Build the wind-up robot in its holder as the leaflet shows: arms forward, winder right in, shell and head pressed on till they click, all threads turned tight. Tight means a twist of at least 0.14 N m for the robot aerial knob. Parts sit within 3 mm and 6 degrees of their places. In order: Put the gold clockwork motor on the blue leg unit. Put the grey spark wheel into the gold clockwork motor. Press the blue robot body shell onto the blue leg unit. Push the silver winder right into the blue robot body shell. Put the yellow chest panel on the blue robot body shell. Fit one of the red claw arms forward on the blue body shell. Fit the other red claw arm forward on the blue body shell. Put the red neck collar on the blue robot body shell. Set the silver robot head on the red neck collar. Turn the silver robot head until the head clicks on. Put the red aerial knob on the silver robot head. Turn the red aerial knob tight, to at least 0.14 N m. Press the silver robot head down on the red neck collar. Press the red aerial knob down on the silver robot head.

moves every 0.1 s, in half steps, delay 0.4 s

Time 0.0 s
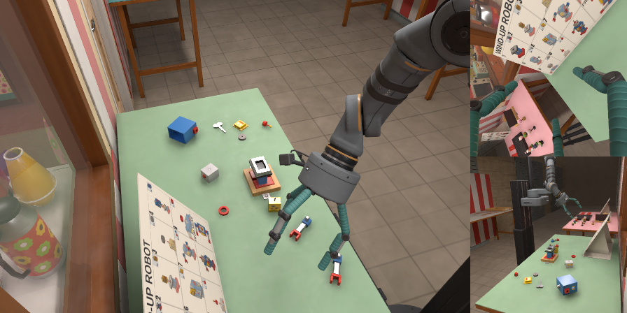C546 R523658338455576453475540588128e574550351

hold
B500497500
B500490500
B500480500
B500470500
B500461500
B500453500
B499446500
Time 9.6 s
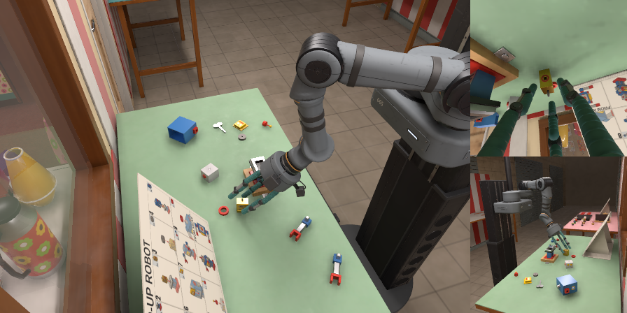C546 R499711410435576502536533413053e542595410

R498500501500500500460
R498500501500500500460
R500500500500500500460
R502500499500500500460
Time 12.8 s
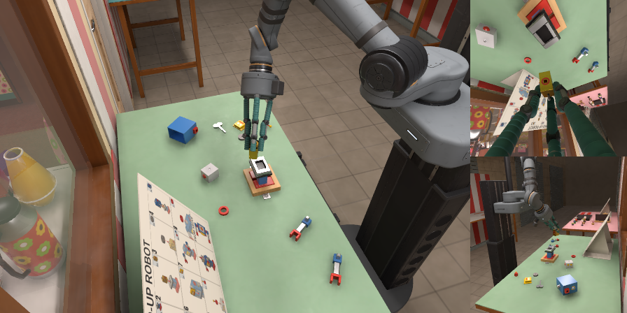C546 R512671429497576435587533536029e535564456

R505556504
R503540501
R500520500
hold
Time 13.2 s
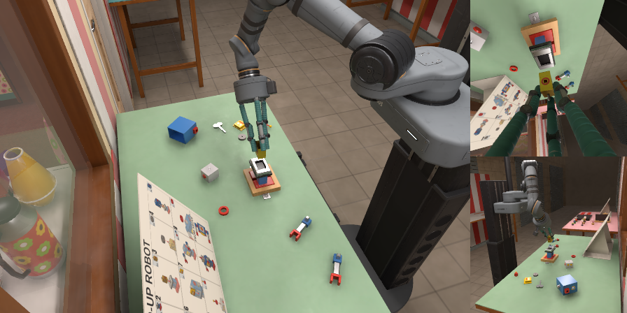C546 R516684437517576437573533560029e526577463

hold
hold
R500500500
R499502503498500501500
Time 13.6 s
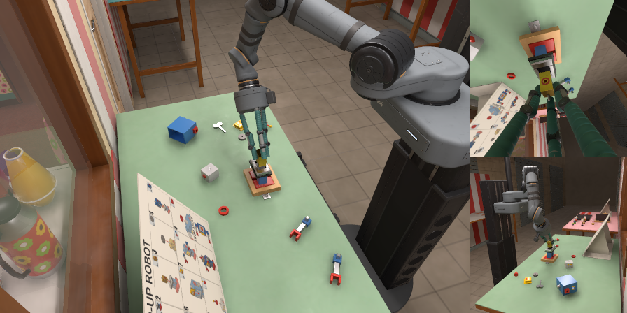C546 R517689437517576437573533560028e525581464

R500506504
R500508504
R501510502
R500512500
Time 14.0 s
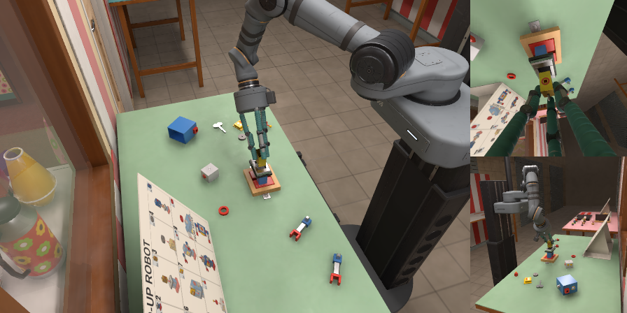C546 R516689437517576437573533560028e525581464

R500512500
R500510500
R500510500
R500512500
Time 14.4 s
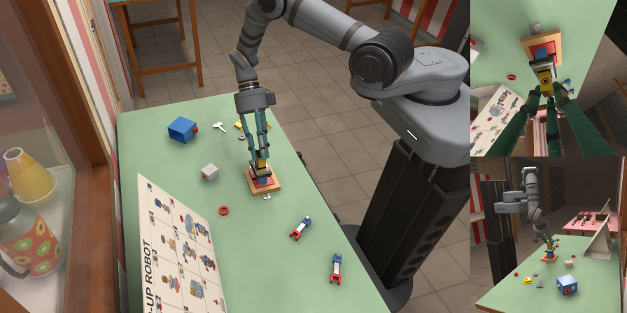C546 R517691437517576437573533560028e525583464

R498508501
hold
R500500500
hold
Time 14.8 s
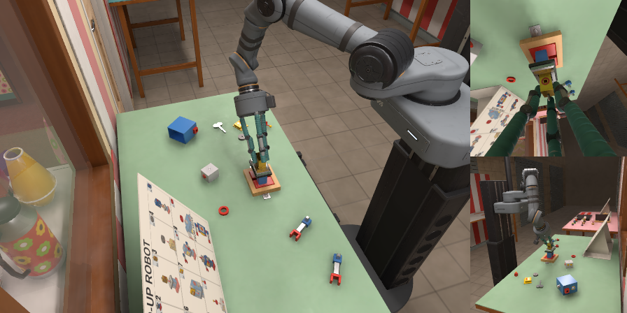C546 R516694437517576437573533560028e524586465

hold
hold
hold
hold
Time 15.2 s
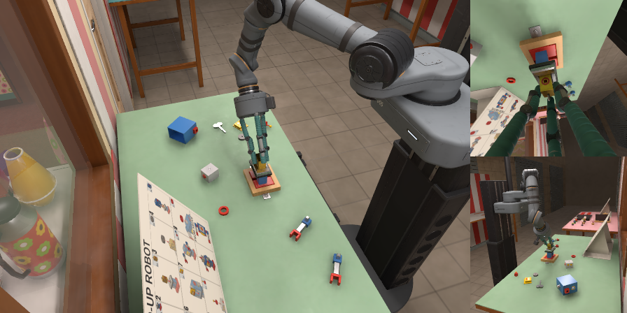C546 R516694437517576437573533560028e524586465

R501500502500500500516
hold
hold
hold
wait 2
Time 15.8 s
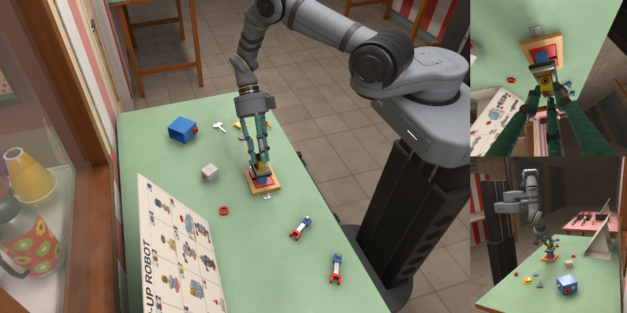C546 R517694437517576437573533560036e524586465

R498494501
R496480506
R495464516500496500500
R493448530500490500500
R489448539498480501500
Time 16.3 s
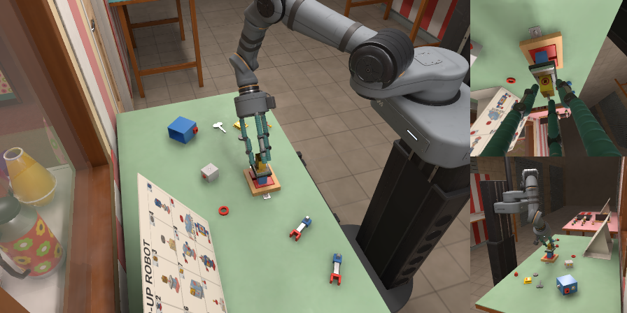C546 R517694437517576437573533560045e524586465

R487466545498460501500
R486488543498444501503
R486504539500440500500
R490512537501440502500
